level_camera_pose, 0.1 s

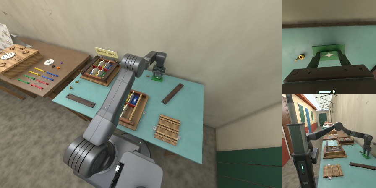R 161 690 660, 0 100 0, 95 0 -31, 59. Base. Head -68 56. Camera 710, 0 83 56, 100 0 0
R540673415500600500595500469059 B500500500 E500500

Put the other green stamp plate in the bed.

R540672415500600500595500469049
